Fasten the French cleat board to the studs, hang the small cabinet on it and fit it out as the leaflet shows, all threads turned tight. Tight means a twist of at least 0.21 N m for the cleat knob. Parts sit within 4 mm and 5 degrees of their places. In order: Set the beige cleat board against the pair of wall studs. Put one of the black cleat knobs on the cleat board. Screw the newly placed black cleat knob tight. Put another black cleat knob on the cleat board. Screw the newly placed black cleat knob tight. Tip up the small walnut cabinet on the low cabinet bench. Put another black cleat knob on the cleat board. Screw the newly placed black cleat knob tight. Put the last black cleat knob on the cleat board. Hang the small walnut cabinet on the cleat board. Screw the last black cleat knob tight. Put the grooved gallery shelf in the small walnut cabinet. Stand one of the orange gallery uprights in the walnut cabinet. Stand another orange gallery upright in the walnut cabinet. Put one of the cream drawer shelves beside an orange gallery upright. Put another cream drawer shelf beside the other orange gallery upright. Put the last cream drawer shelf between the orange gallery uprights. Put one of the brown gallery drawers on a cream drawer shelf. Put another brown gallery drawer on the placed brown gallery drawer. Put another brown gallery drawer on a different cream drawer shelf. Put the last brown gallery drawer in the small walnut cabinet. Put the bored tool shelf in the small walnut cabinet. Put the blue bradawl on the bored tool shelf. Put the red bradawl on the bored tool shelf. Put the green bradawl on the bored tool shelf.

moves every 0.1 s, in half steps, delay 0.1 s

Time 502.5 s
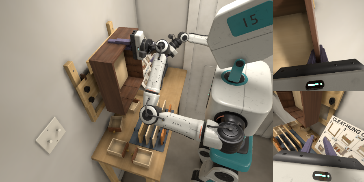C545 R501683497419553474469500595044e628670512 L448604441406500534500400500012e493654365

L478490506e498494497
L475490508501498502500e499490498
Re500500500 L474490511e501490502
Re500502500 L477490512e502494503
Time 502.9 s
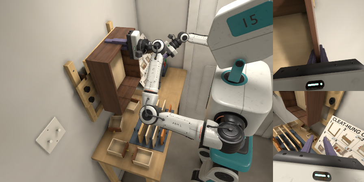C545 R501683497419553474469500595044e628670512 L443604443406500534500400500012e493654365

R503498498 L482490509e501496502
L486490504e500496500
L494494501e499498498
L500500500e499502498
